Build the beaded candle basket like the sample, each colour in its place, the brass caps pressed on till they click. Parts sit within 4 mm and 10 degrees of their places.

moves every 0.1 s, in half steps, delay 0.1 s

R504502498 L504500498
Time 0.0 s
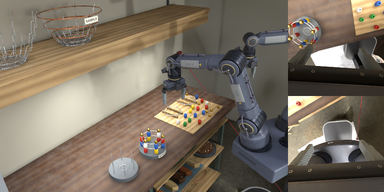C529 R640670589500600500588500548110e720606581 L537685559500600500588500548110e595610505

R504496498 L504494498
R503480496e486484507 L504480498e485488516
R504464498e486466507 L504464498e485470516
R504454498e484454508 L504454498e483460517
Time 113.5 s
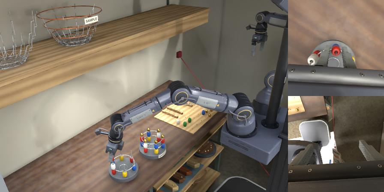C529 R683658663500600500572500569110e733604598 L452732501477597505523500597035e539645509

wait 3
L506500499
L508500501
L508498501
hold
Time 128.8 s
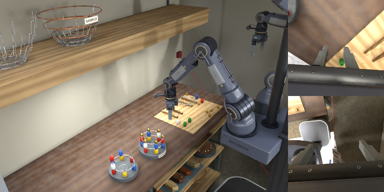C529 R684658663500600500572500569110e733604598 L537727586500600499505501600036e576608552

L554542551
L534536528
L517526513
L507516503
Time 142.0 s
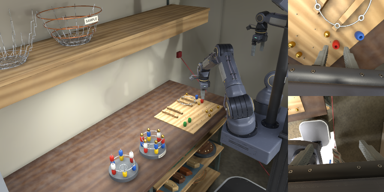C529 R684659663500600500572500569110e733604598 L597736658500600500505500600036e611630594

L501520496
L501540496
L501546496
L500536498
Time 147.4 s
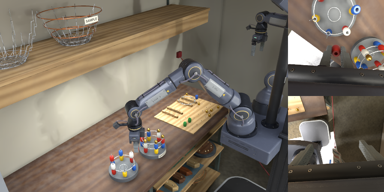C529 R683658662500600500572500569110e733604598 L483717495501600500505500600020e552623514

L484502470
L496500487
L499500496
hold
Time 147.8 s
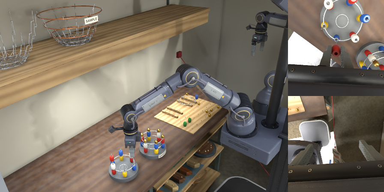C529 R683658663500600500572500569110e733604598 L480717492500600500505500600020e550626513

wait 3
L504500501
L506500501
hold
hold
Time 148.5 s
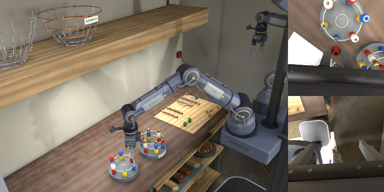C529 R683658663500600500572500569110e733604598 L481717492500600500505500600020e550625513

hold
L502512502
L502522502
L504534499
L504540497
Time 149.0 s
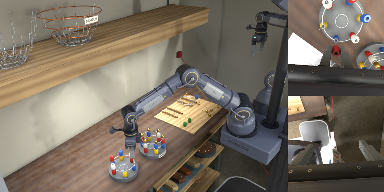C529 R683658663500600500572500569110e733604598 L481721492500600500505500600020e549627513

L504550499e474534515
L502550500
L502542502
L504528499500500500516
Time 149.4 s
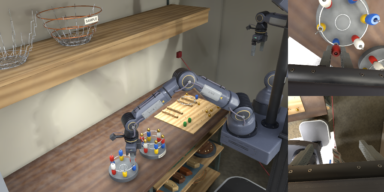C529 R683658663500600500572500569110e733604598 L480730492500600500505500600020e546631514

L504512499
hold
L502500500
hold
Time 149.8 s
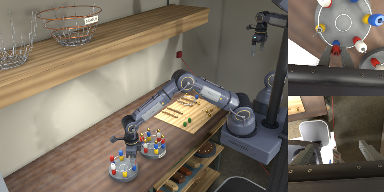C529 R683658663500600500572500569110e733604598 L481732492501600500505500600036e545632514

hold
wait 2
L504482499
L504460499
L510428508
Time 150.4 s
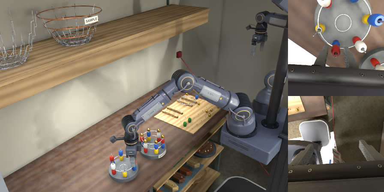C529 R683658663500600500572500569110e733604598 L481730492500600500505500600036e546630514

L516416521
L534432551
L551464578
L562490596
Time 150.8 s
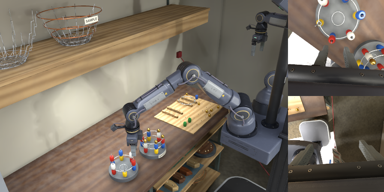C529 R683658662500600500572500569110e733604598 L485715499500600500505500600036e555618518

L562500596
L565504598
L562504596
L563504598
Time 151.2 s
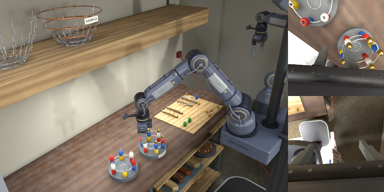C529 R683658663500600500572500569110e733604598 L498715520500600500505500600036e564610524

L562504596
L562504596
L562502596
L562502596
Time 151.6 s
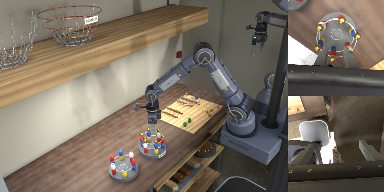C529 R684658663500600500572500569110e733604598 L510716540500600500505500600036e571605529

L563504598
L563508598
L562510594
L562512594
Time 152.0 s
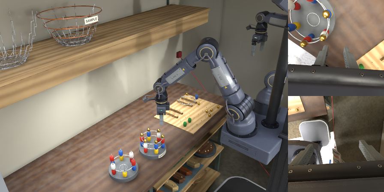C529 R684658663500600500572500569110e733604598 L522717560500600500505500600036e576603536

L562512596e511510571
L559514593
L560514597
L560514595
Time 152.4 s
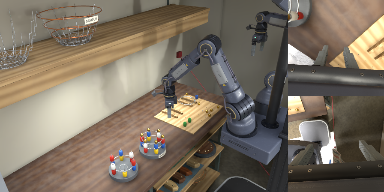C529 R684658663500600500572500569110e733604598 L536720583500600499505500600036e580603547

L562514596
L562514596
L562514596
L562514594
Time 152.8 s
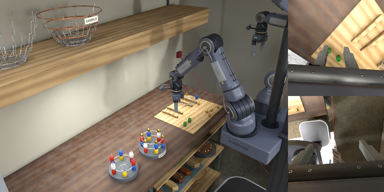C529 R684658663500600500572500569110e733604598 L547722601500600499505500600036e585606560

L560514593
L560514595
L560514597
L560514595
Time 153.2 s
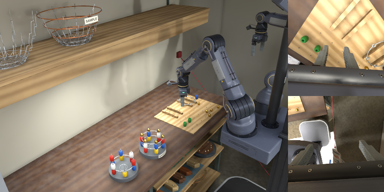C529 R684659663500600500572500569110e733604598 L559725621500600499505501600036e592612573

L560514595
L560514593
L562514594
L560514593
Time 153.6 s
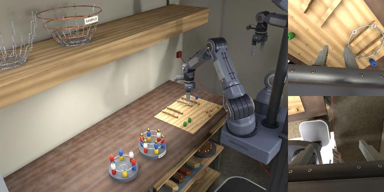C529 R684659663500600500572500569110e733604598 L571727641500600499505501600036e599620585

L560514593
L560516593
L557518591
L548522575
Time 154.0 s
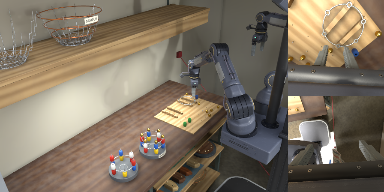C529 R684659663500600500572500569110e733604598 L584730661500600499505501600036e606633596

L539526560
L524526534
L513522516
L504512501
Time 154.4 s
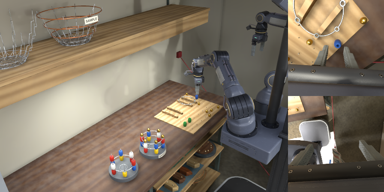C529 R684659663500600500572500569110e733604598 L591736673500600499505501600036e608644601

hold
L499500496
L499500496
L499504496
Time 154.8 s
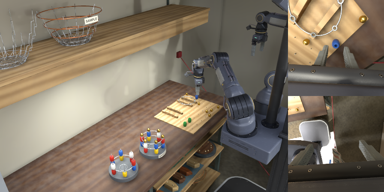C529 R684659663500600500572500569110e733604598 L591736674500600500505500600036e608644602

L499522494
L499540494
L499544494
L501536496
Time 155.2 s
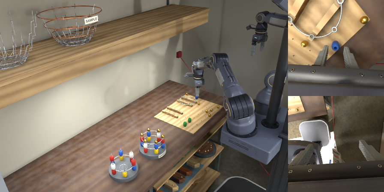C529 R684659663500600500572500569110e733604598 L591742673500600500505500600036e607648603

L501520496
hold
hold
L499500494500500502474
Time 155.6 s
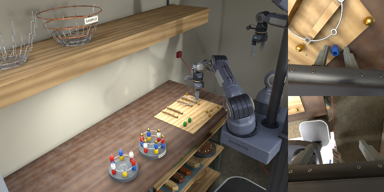C529 R684659663500600500572500569110e733604598 L591745674500600500505500600036e607650603

hold
hold
hold
hold
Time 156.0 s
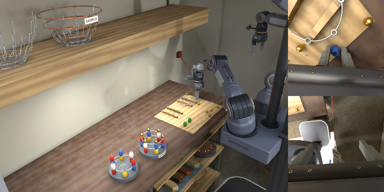C529 R684659663500600500572500569110e733604598 L591745674500600500505500600021e608650603

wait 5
L499500492
hold
hold
hold
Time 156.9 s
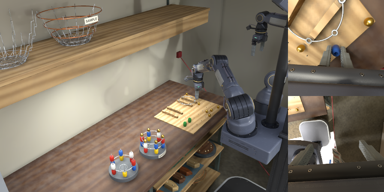C529 R684659663500600500572500569110e733604598 L590745673500600500505500600020e608649603

L501484496
L499462492
L492432481
L482416467
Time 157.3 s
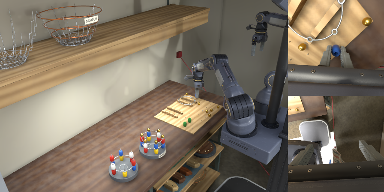C529 R684659663500600500572500569110e733604598 L590740673500600500505500600020e608643601

L465430441
L448454416
L441474401
L441482401
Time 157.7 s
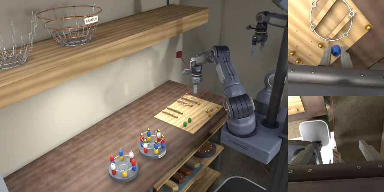C529 R684659663500600500572500569110e733604598 L582727660500600500505500600020e603627591

L441486401
L439486399e462466458
L439486399e462472460
L439486401e460474458
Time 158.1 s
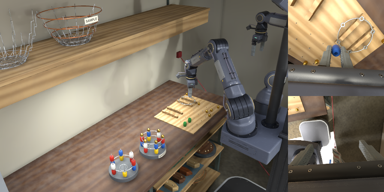C529 R684659663500600500573500569110e733604598 L570724640500600500505500600020e597616580

L439484399e457476455
L439484401e457480455
L439484401e457484455
L441486401e460488457
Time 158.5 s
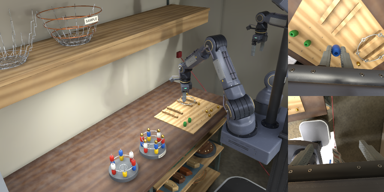C529 R684659663500600500572500569110e733604598 L557720620500600500505500600020e590608567

L441486401e462490456
L439486401e462494456
L440486403e464496458
L439486399e466498457
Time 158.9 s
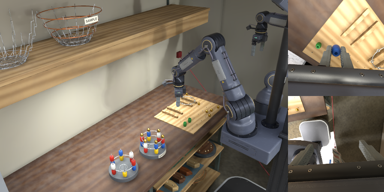C529 R684659663500600500572500569110e733604598 L545717600500600500506500600020e584604554

L442484403
L442484403
L439484399
L442486403
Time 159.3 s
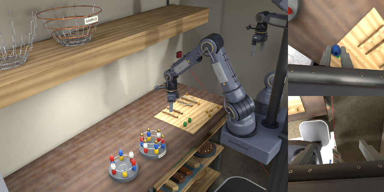C529 R684658663500600500572500569110e733604598 L532714580500600500505500600020e580602542

L439486399
L442490403500500500500
L441494401
L439498401
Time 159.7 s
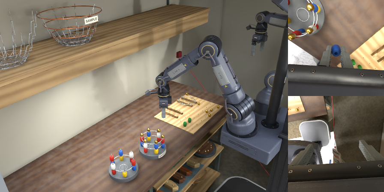C529 R684658663500600500572500569110e733604598 L519711560500600500506500600020e576602533

L439504401
L442508403
L442510403
L442508403
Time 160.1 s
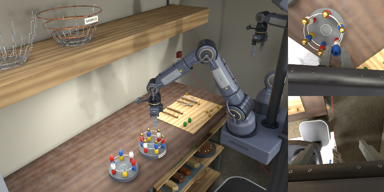C529 R684658663500600500572500569110e733604598 L507712540500600500505500600020e569606528

L442508403
L442510403
L442510403
L442510403
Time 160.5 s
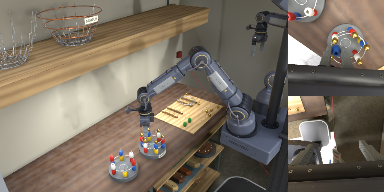C529 R684658663500600500572500569110e733604598 L494714520500600500505500600020e560613523

L441510401
L442510405
L444508406
L444508406
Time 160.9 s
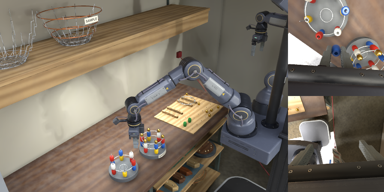C529 R683658663500600500572500569110e733604598 L480716498500600500506500600020e550625516

L450508416
L459508430
L473504452
L486502470
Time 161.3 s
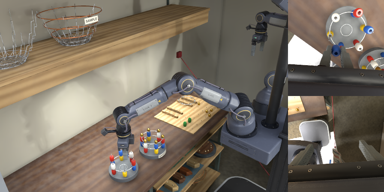C529 R683658662500600500572500569110e733604598 L471717484500600500505500600020e543638508

L496502489
hold
hold
hold
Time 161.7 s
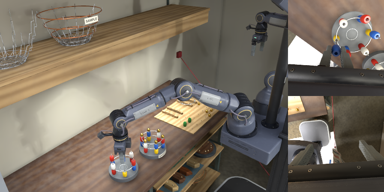C529 R683658663500600500572500569110e733604598 L469717482500600500505500600020e542639507

L506508501
L507520503
L507532503
L504540501
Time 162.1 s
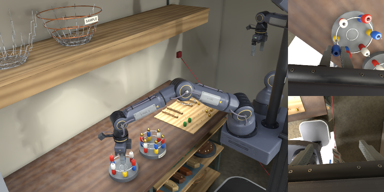C529 R683658663500600500572500569110e733604598 L470721482500600500505500600020e542640507

L504548499
L504550499
L504542499
L504526497500500500516
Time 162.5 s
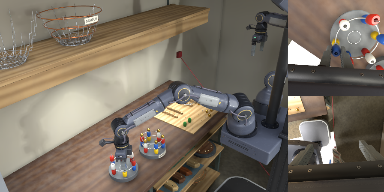C529 R683658662500600500572500569110e733604598 L470730482500600500506500600020e540644507

L504512499
L504504499
hold
hold
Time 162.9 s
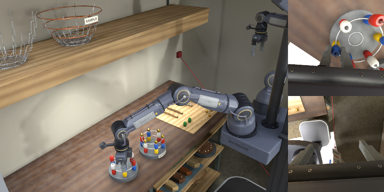C529 R683658663500600500572500569110e733604598 L470732482500600500506500600033e540645507

hold
hold
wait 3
L507500503
L509500503
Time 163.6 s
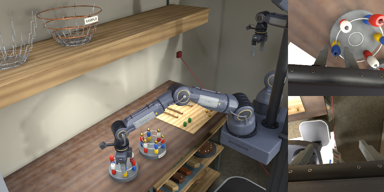C529 R683658662500600500572500569110e733604598 L470732482500600500506500600036e540645507

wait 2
L504500501
hold
L504490499
L504472499
